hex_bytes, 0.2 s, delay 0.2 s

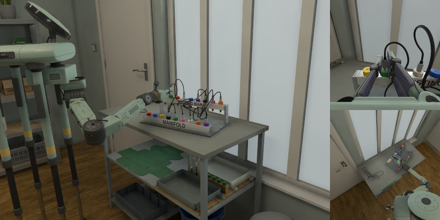R 14 346 1635, 59 -1 81, 81 -3 -59, 12. Base. Camera 1313, -1 27 96, 100 4 0

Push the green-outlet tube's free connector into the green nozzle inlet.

7958108128017C8802FF0800800800
